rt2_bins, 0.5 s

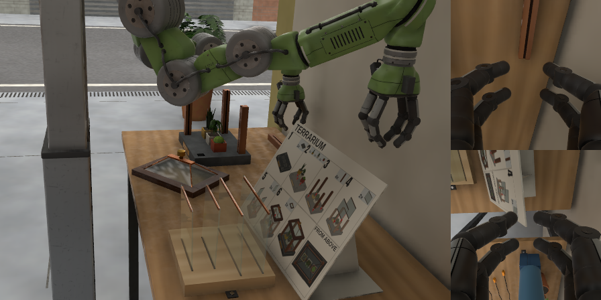R 515 -496 352, 0 0 -100, 100 0 0, 17, tips 19 -17 147, 18 17 147, -18 17 147, -18 -17 146. L 628 266 126, 9 1 -100, 99 13 9, 37, tips 18 27 147, 18 -27 147, -18 -26 147, -18 26 147. Base. Camera -46 -1340 672, 25 90 -36, 97 -24 6

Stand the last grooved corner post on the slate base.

0 128 128 128 128 128 128 219 128 128 128 128 128 128 128 128 128 128 128 128 131 124 104 130 128 115 179 128 128 128 128 128 128 128 128 128 128 128 128 128 128 128
